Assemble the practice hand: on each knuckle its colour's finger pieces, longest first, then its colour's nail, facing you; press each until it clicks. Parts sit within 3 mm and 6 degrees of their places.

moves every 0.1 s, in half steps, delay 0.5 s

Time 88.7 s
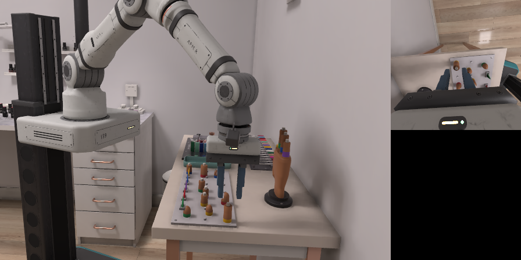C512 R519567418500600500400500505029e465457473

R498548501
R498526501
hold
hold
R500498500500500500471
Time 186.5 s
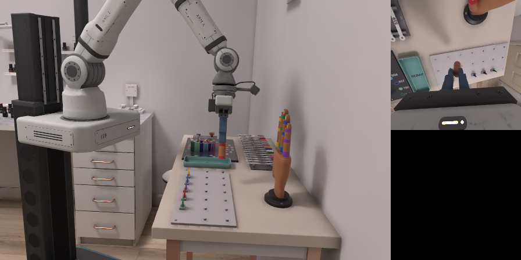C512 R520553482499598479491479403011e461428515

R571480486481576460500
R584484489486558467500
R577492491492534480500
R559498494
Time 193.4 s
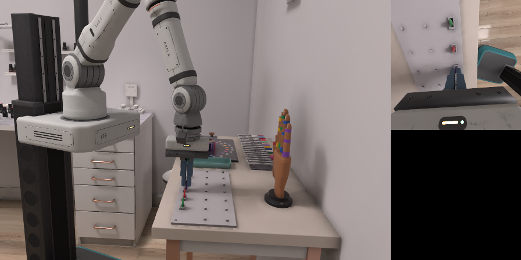C512 R495578459500600500400500505002e460438488

R511444496
R536420487
R557412480
R573410473
R577412472
R579412471
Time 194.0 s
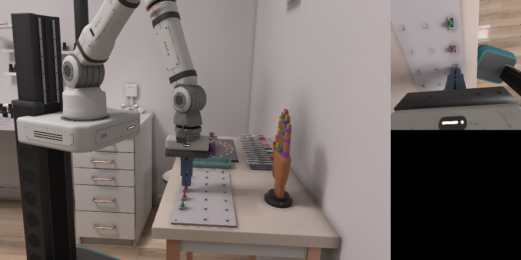C512 R495576459500600500400500505002e459438489

R582412473
R580412473
R579412471
R581414471
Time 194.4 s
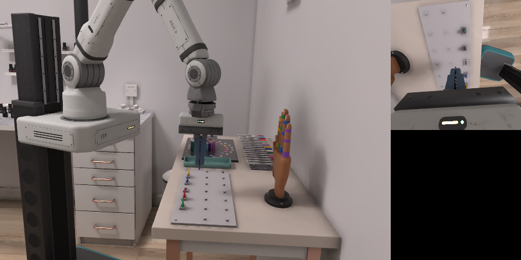C512 R505559455500600500400500505001e456432494

R586422474
R589438477
R586456482
R572476488
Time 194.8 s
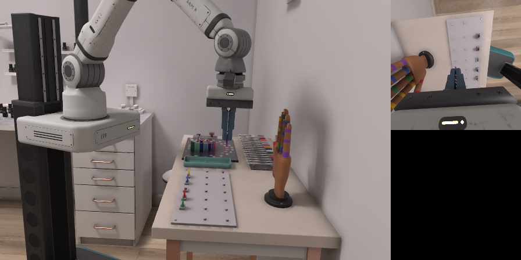C512 R522540450500600500400500505001e458433496

R555490494
R529498498
R510500499
hold
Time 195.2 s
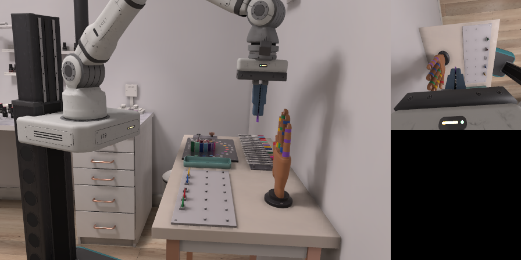C512 R539524444500600500400500505001e465440494

hold
R506508500
R513516500
R515522500
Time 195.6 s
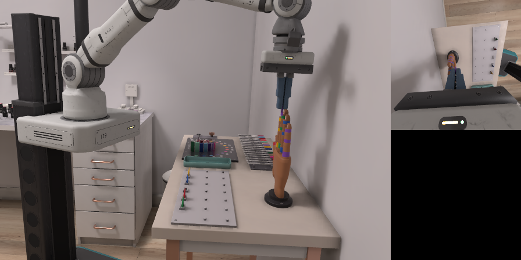C512 R551521443500600500400500505001e473449491

R510522499
R506518500
R506514500
R504512501
